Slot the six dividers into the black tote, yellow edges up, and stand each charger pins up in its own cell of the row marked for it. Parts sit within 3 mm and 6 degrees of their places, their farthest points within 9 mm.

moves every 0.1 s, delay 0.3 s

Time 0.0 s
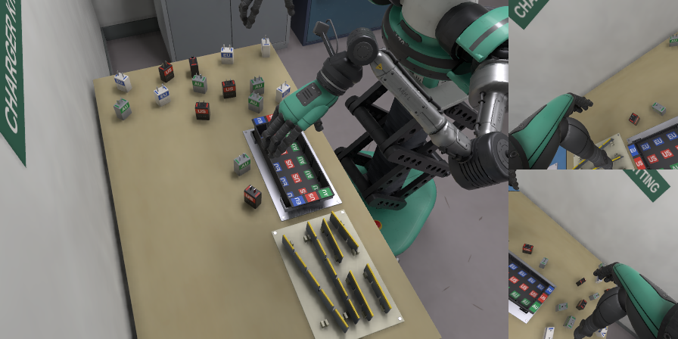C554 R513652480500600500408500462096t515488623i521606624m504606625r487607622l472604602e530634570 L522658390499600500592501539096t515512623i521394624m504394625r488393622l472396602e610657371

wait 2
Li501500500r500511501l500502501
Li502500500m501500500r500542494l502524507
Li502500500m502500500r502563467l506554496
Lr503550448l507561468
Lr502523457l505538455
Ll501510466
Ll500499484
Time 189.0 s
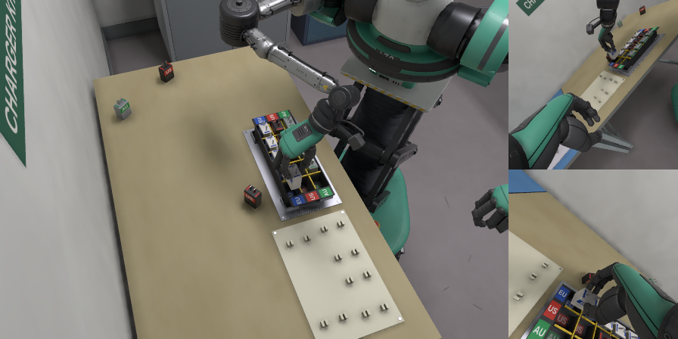C554 R527704401499600499405499468022t514527624i524564625m506564625r490542556l478542551e494650473 L620684356495600499600505503014t515467624i524439626m506439625r490459566l478461560e705637413

R500518500
R501521500
R500521500
R500518499
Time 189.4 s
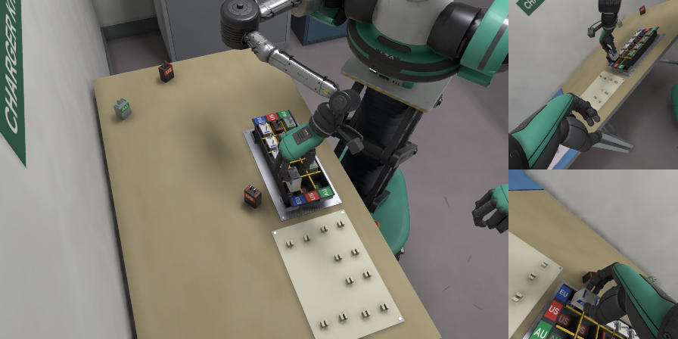C554 R527707401498600499404498471022t514527624i524564625m506564625r490542556l478542551e494652472 L620684356495600499600505503014t515467624i524439626m506439625r490459566l478461560e705637413

R500514499
R500510500t501509498i499496499m500497499e501501499
R499506500t500503500i500499500m500499500
R500502500t500499500i500501500m500501500
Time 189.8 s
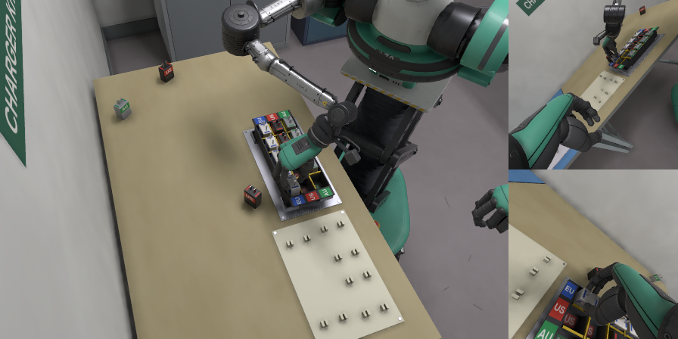C554 R527716400498600499404498471022t514527624i524564625m506564625r490542556l478542551e495656472 L620684356495600499600505503014t515467624i524439626m506439625r490459566l478461560e705637413

R500501501t500499500i500501500m500501500
Rt500498500i500502500m500502500
Rt500498500i500503500m500502500
Rt500496500i500506500m500505500r500499501l500499501
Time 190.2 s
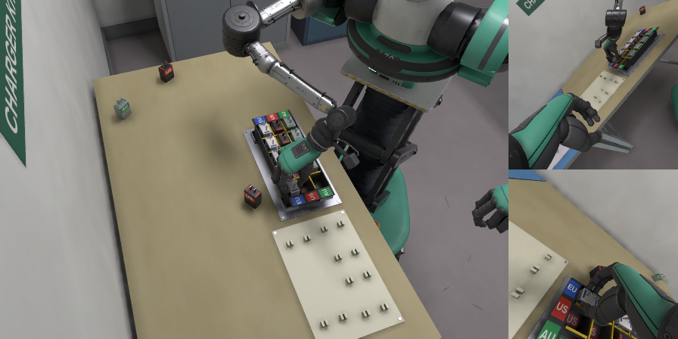C554 R527718400498600498404497471025t514525625i524565626m506565625r490542556l478542551e495657472 L620684356495600499600505503014t515467624i524439626m506439625r490459566l478461560e705637413

Rt501498500r500497503
Rr500498506l501498505
R500497500l501499504
R500480500m500501500
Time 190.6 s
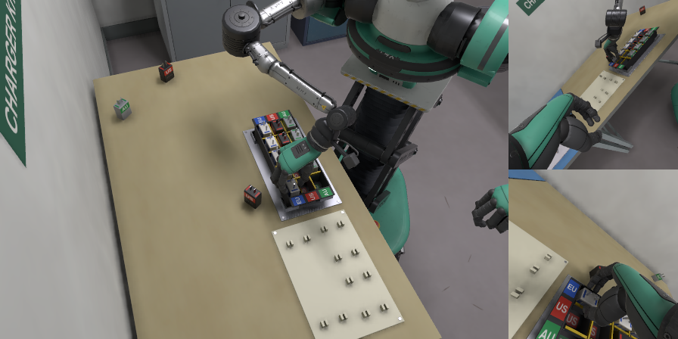C554 R527718400498600498404497471032t514523625i524569626m506569625r490542557l478541551e495657472 L620684356495600499600505503014t515467624i524439626m506439625r490459566l478461560e705637413

R500465500500499500500t500499500i500502500m500502500r500500502l500500502
R500469500501493499500t500497500i500503500m500504500r500500502
R499483500501486498500r500500502l500500502
R497490500501482498500r500500502l500500502e489491516
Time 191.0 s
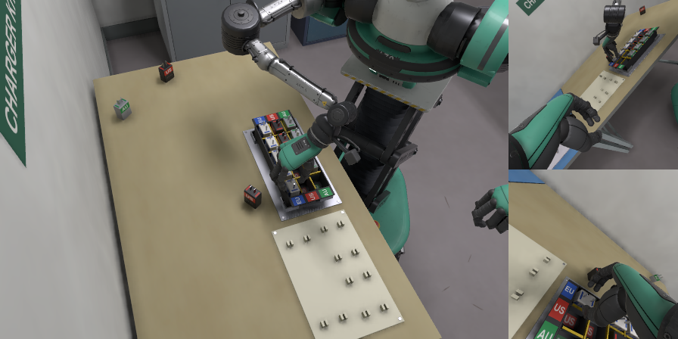C554 R526712400498600498404497470034t515522625i524571626m506571625r490540562l479540555e495655472 L620684356495600499600505503014t515467624i524439626m506439625r490459566l478461560e705637413

R495491499501481498500r500500502e489491518
R493493498501481498500l500500502e490494518
R492494498500482498500
R492498498501482499500
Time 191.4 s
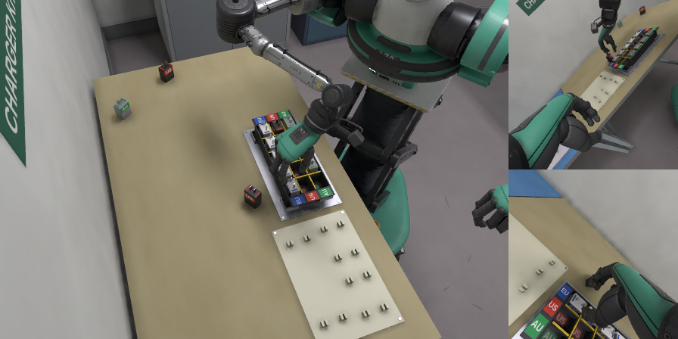C554 R526705400500600500411500454040t515520624i524574626m506575625r490540564l478540558e492651477 L620684356495600499600505503014t515467624i524439626m506439625r490459566l478461560e705637413

R491498497501482499500
R490500497501482498500
R490501498501482498500
R490502498502482499500
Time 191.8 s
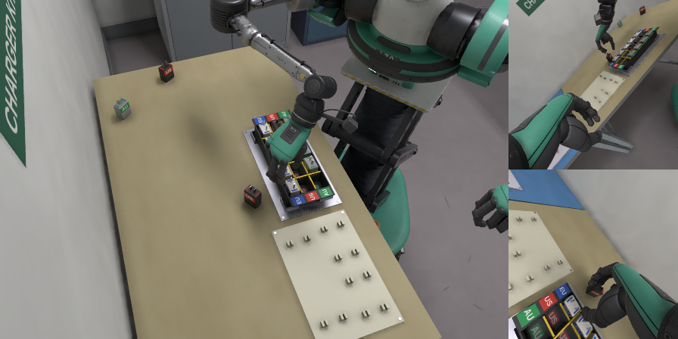C554 R522703399502600502430503429040t515519624i524574626m506575625r490540566l478540559e487649485 L620684356495600499600505503014t515467624i524439626m506439625r490459566l478461560e705637413

R490502498502482499500
R491503498501481499500e496499513
R491503498501482499500
R491503498502482499500
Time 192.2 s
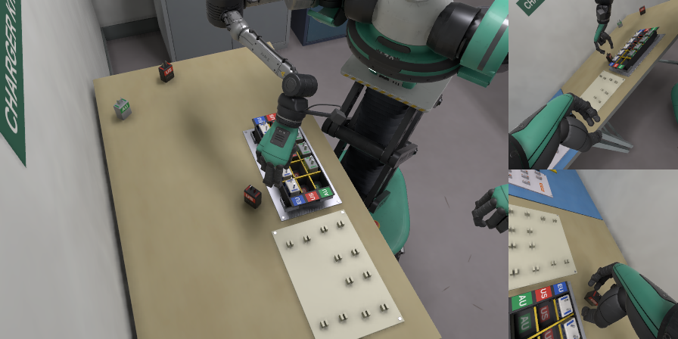C554 R519704398503600505449506414040t515519624i524574626m506575625r490540566l478540559e485650491 L620684356495600499600505503014t515467624i524439626m506439625r490459566l478461560e705637413

R492503497502482499500
R491503497501482500500
R491504498501482500500
R492504498502481500500
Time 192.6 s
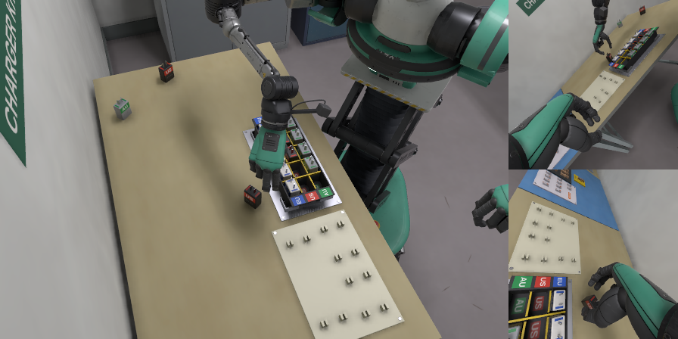C554 R514705398503600509478510403040t515519624i524574626m506575625r490540566l478540559e484650495 L620684356495600499600505503014t515467624i524439626m506439625r490459566l478461560e705637413

R492503498502481500500
R493502498502482500500
R493503498502482501500
R493503498502482501500e502501494
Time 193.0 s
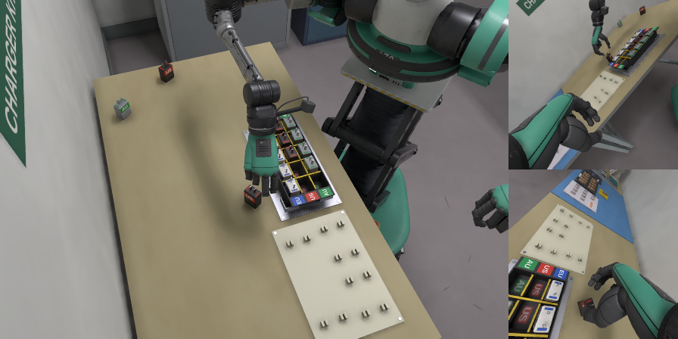C554 R511707397500599512505512401040t515519624i524574626m506575625r490540566l478540559e483652496 L620684356495600499600505503014t515467624i524439626m506439625r490459566l478461560e705637413

R494503498501482501500e502501493
R494502498501481501500
R495502499502481501500
R495502499502482501500
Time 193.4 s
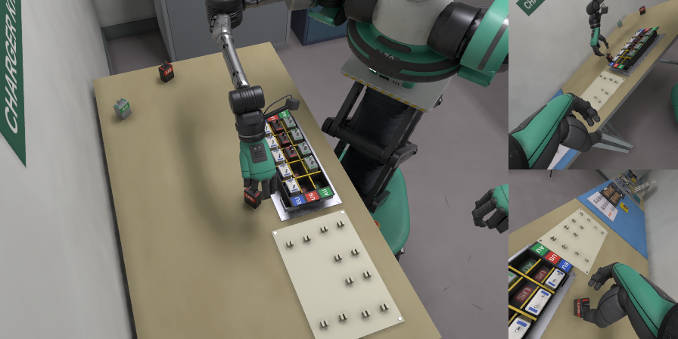C554 R507708396495599515531516406040t515519624i524574626m506575625r490540566l478540559e484653494 L620684356495600499600505503014t515467624i524439626m506439625r490459566l478461560e705637413

R495503499502482501500
R496502499501482502500
R496501499501482502500
R496501499501486501500
